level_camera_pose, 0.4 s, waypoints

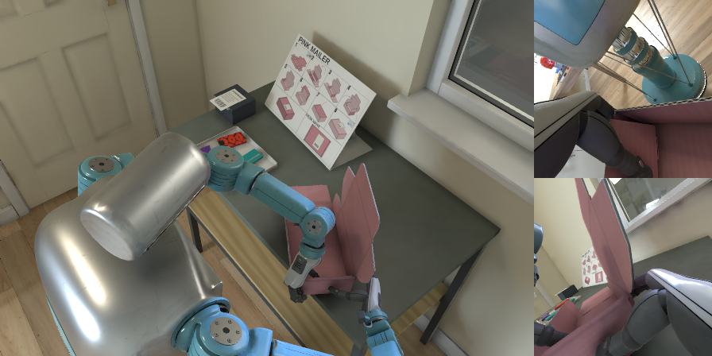R 205 1122 663, -69 28 66, 67 -10 74, 89, tips 15 -5 124, 21 100 125, 4 98 126. L 94 1138 628, 27 96 -4, 68 -16 71, 46, tips 18 6 125, 21 -53 126, 4 -57 125. Base. Camera 1173, 0 74 67, 100 0 0
R551780416431528566567490574089t500500500i500500500m500500500 L524785407527596496568484571046t500500500i500500500m500500500 B500500500

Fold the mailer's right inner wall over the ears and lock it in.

R550781415433524570569489571087i500497501 L525785408528596493575483564044t496498500i500502499
